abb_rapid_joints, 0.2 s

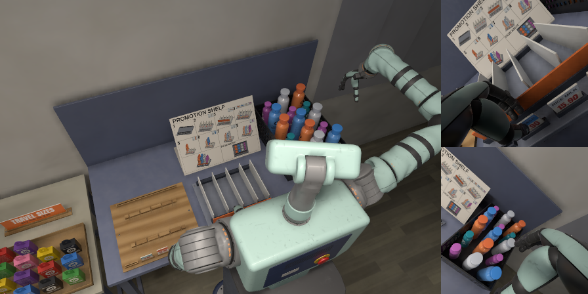R joints 46 105 -34 97 130 -90 44, 396 -483 503, -24 8 -97, 97 -8 -24, 81, tips 13 -10 103, 18 89 104, 3 90 105. L joints 20 16 -80 98 13 -102 129, 275 -1 54, 6 -6 -100, -99 -14 -5, 14, tips 12 -26 104, 20 -53 105, 6 -52 105. Torso joints 438. Base. Camera -278 297 1348, 58 -22 -79, -37 -93 -1
T_ROB_R: MoveAbsJ [45.6,105.4,-33.9,96.9,130.2,-90.5,44.3], vmax, fine, tool0;
T_ROB_R: g_MoveTo 80.6;
T_ROB_R: Set_thumb [12.6,-10.4,103.3];
T_ROB_R: Set_index [17.8,89.0,104.3];
T_ROB_R: Set_middle [3.4,89.6,105.3];
T_ROB_L: MoveAbsJ [20.2,15.8,-80.0,98.1,13.3,-102.2,128.8], vmax, fine, tool0;
T_ROB_L: g_MoveTo 14.3;
T_ROB_L: Set_thumb [12.3,-25.8,104.4];
T_ROB_L: Set_index [19.9,-53.0,105.2];
T_ROB_L: Set_middle [5.6,-52.3,104.9];
Set_torso [437.8];
Set_base [0.0,0.0,0.0];

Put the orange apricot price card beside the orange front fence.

T_ROB_R: MoveAbsJ [45.6,105.4,-33.9,97.0,130.1,-90.4,44.3], vmax, fine, tool0;
T_ROB_R: Set_thumb [12.6,-10.3,103.3];
T_ROB_L: MoveAbsJ [19.2,16.9,-77.6,103.6,15.4,-106.7,127.3], vmax, fine, tool0;
T_ROB_L: g_MoveTo 14.0;
T_ROB_L: Set_thumb [12.3,-25.5,104.0];
T_ROB_L: Set_index [19.9,-52.7,105.1];
T_ROB_L: Set_middle [5.5,-52.9,105.0];
Set_base [0.0,0.1,0.0];
